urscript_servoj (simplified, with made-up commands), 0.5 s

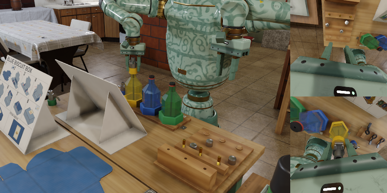R joints 106 29 -105 117 119 -91 71, 399 -88 197, 0 0 -100, 69 -73 0, 40. L joints 142 81 -123 116 140 -118 73, 391 410 307, 1 -1 -100, 0 -100 1, 39. Torso joints 317. Base. Camera 1096 867 590, -57 -71 -42, -78 63 1
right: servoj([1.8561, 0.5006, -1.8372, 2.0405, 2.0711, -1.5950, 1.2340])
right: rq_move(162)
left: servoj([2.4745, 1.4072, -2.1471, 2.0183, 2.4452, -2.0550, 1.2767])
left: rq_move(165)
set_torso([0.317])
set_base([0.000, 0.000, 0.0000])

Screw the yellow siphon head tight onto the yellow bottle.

right: servoj([1.9406, 0.4816, -1.9361, 2.0490, 2.0610, -1.4723, 1.8441])
right: rq_move(184)
set_base([0.000, 0.000, 0.0001])
